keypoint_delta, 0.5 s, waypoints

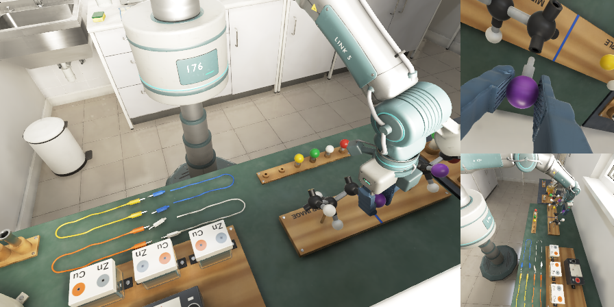R 309 497 314, 22 97 4, 86 -21 47, 29. Base. Camera 683, -3 73 68, 100 4 0

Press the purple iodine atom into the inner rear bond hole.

R498506510506498506490502498 B500500500
